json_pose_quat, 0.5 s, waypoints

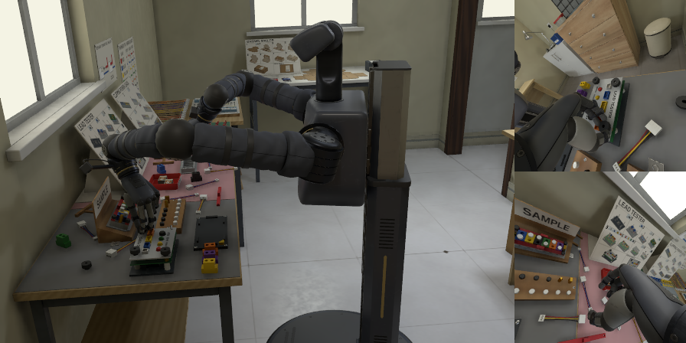R 487 -76 163, 0 0 -100, 97 -25 0, 29, tips 15 16 124, 15 78 125, 6 43 74, -10 40 66, -22 39 60. L 537 224 70, 0 -1 -100, 81 -58 1, 16, tips 16 -32 124, 24 -64 125, 6 -62 125, -10 -42 56, -22 -42 51. Base. Camera 9 1351 659, 17 -92 -35, -99 -17 -4
{"right": {"position": [0.487, -0.076, 0.163], "rotation": [0.000, -0.791, -0.611, 0.001], "gripper": 0.029, "thumb": [0.015, 0.016, 0.124], "index": [0.015, 0.078, 0.125], "middle": [0.006, 0.043, 0.074], "ring": [-0.010, 0.040, 0.066], "little": [-0.022, 0.039, 0.060]}, "left": {"position": [0.537, 0.224, 0.070], "rotation": [0.004, 0.889, 0.458, -0.001], "gripper": 0.016, "thumb": [0.016, -0.032, 0.124], "index": [0.024, -0.064, 0.125], "middle": [0.006, -0.062, 0.125], "ring": [-0.010, -0.042, 0.056], "little": [-0.022, -0.042, 0.051]}, "base": [0.000, 0.000, 0.000]}

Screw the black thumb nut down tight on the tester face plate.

{"right": {"position": [0.486, -0.076, 0.163], "index": [0.015, 0.077, 0.125], "middle": [0.006, 0.043, 0.073], "ring": [-0.010, 0.041, 0.065], "little": [-0.021, 0.039, 0.060]}, "left": {"position": [0.536, 0.227, 0.070], "rotation": [-0.001, 0.997, -0.079, -0.003], "gripper": 0.002, "thumb": [0.015, -0.041, 0.121], "index": [0.023, -0.060, 0.124], "middle": [0.006, -0.060, 0.124], "ring": [-0.011, -0.043, 0.056]}}
